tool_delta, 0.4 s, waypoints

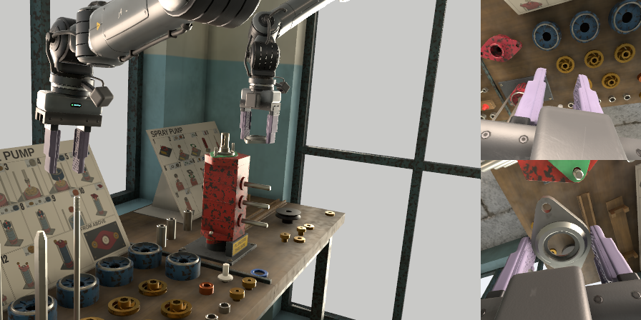R 56 163 1215, -1 100 0, -82 0 57, 69. L -290 176 783, -9 100 -1, 76 7 64, 36. Base. Camera 452, 1 18 98, 100 -7 0

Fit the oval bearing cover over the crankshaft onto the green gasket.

R586517438500499500495 L501500499500501501500 B500499500
